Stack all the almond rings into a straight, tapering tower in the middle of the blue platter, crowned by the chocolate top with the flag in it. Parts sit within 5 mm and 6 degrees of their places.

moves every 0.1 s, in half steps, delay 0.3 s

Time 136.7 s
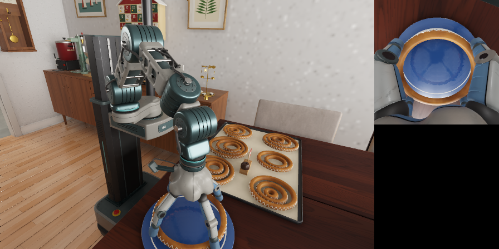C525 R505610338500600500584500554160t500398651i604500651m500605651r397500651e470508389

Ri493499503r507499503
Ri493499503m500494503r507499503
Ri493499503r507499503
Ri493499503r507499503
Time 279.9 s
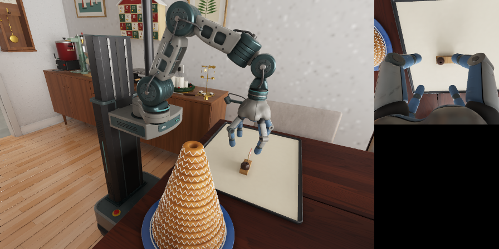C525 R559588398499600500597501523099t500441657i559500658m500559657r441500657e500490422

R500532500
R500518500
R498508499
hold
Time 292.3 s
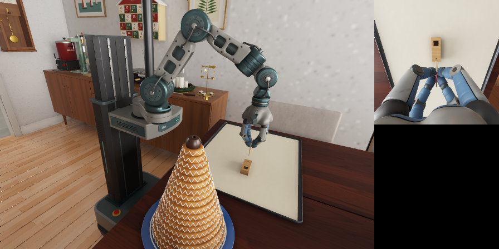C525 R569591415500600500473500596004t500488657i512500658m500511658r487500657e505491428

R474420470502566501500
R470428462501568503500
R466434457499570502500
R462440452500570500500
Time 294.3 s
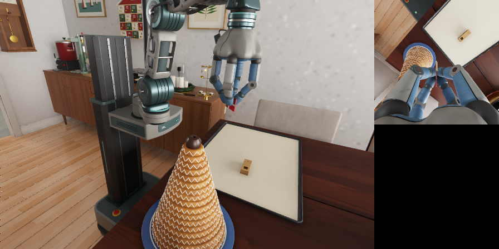C525 R527534363500600500585500447004t500488657i512500658m500511658r487500657e483486417

R446482432498560499500m501493496
R448488436498546499500m501493497
R452494441499532502500m501493497
R460500451499518502500m501493497
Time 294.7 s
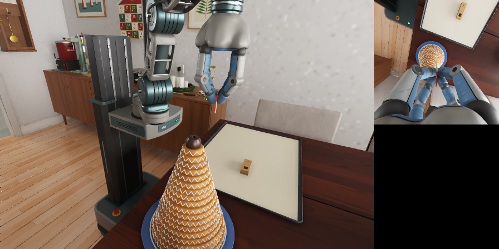C525 R515529349500600500549500413004t500488657i512500658m500511657r487500657e483489407

R468508461500508500500m501493496
R478518474m501493496
R490526486m501493496
R498522496m502493497
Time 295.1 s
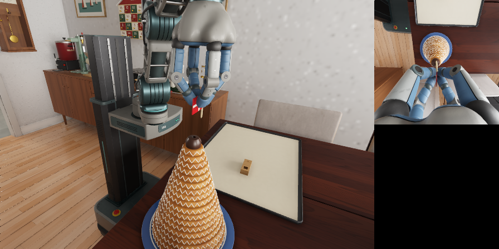C525 R505528337500600500529500404004t500488657i512500658m500511658r487500657e481494398

R500514500m502493497
R500508500m502493497
Rm502493496
Rm502493496
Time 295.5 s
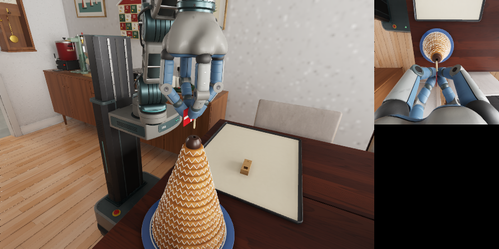C525 R503533335500600500529500404004t500488657i512500658m500511658r487500657e480493398

Rm502493496
Rm502493496
Rm502493496
Rm502493497
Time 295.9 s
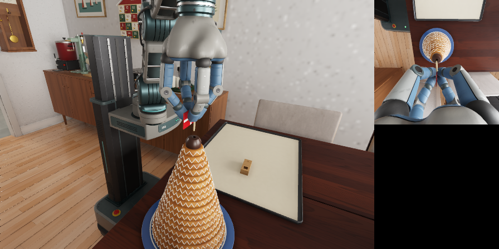C525 R503534335500600500529500404004t500488657i512500658m500511657r487500657e480493398

R500504500m502493497
R500510500m502493497
R501510498m502493496
R501508498m502493496
R500510500m502493496
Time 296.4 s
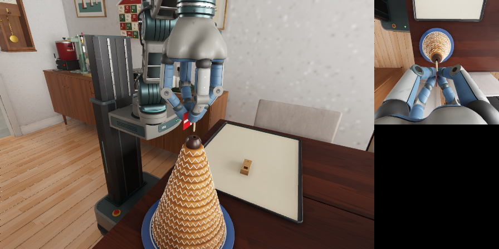C525 R503535335500600500529500404004t500488657i512500658m500511658r487500657e480493399

R500512500m502493496
R500514500m502493497
R500516500m502493497
R499516502m502493497
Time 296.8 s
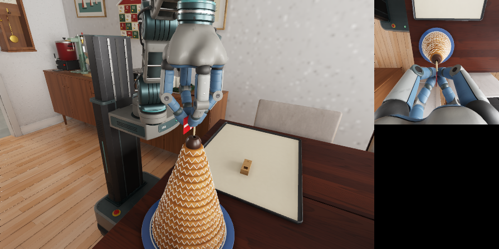C525 R503537335500600500529500404004t500488657i512500658m500511657r487500657e480492399

R502512501m502493496
R502510501m502493496
R502508501m502493496
R500504500m502493496
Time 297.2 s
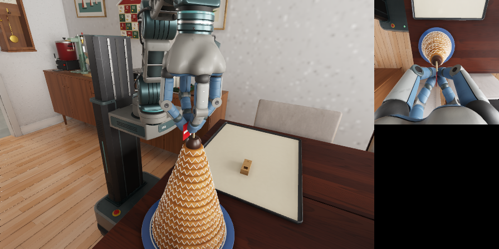C525 R503540335500600500529500404004t500488657i512500658m500511658r487500657e479492400

Rm502493496
Rm502493497
Rm502493497
Rt500504498i494500497m502494497r503500498
Rt500502500i497500499m501497499r501500500
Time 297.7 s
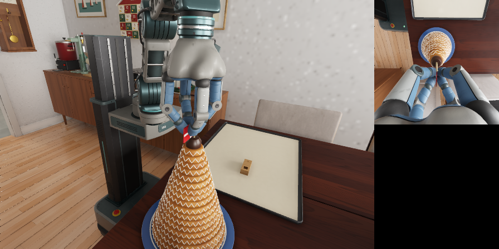C525 R503541335500600500529500404004t500488657i512500658m500511657r487500657e479491401

R500496500t500499500i501500500m500501500r499500500
R500488500t500497500i503500500m500503500r497500500
R500480500t500495499i505500499m500505499r495500499
R501468503t500485499i515500499m500515499r485500500
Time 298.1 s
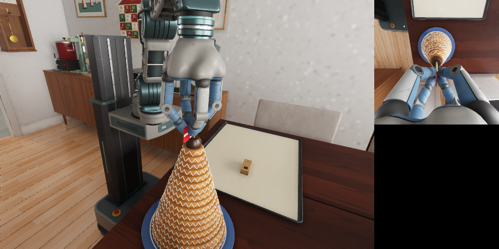C525 R503541335500600500529500404005t500488658i513500658m500512658r486500657e479491401

R503456507t500477499i525500499m500525499r475500500
R508458521t500469500i532500500m500533500r468500500
R514468542t500468500i536500500m500536500r464500500
R524478567t500463500i537500500m500538500r462500500
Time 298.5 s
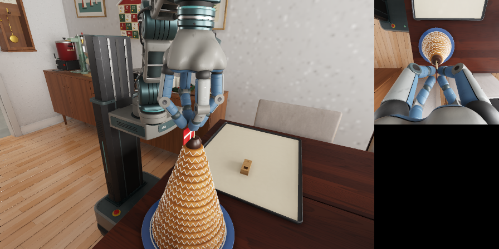C525 R503536335500600500529500404026t500477657i522500657m500522657r476500657e480492399

R530486588i527500500r474500500
R533492597
R534494600
R531496593
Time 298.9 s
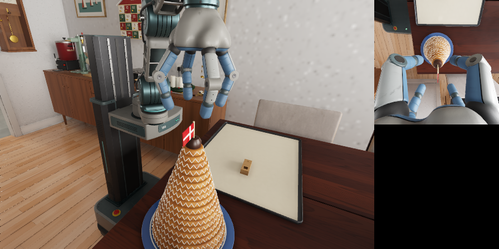C525 R507530346500600500529500404111t500434658i564500658m500564658r434500658e480487411

R527498584
R521500568
R518500554
R512500536
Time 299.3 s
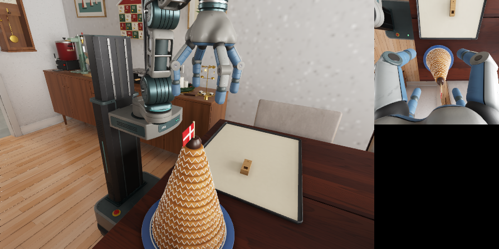C525 R514529366500600499529499404129t500426657i574500658m500574657r426500658e478483428

R508500521
R504500509
hold
hold
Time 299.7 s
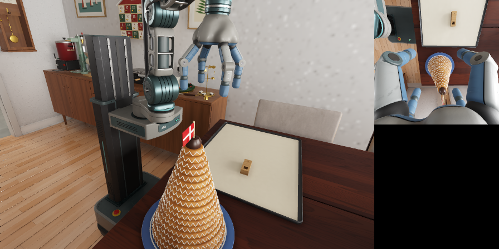C525 R517529376500600500529500404129t500426657i574500658m500574657r426500658e477483434

hold
hold
hold
hold
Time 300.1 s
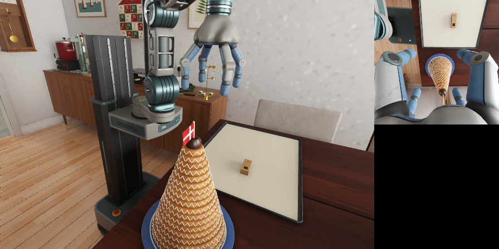C525 R518529377500600500529500404129t500426657i574500658m500574657r426500658e477483434

hold
hold
hold
hold
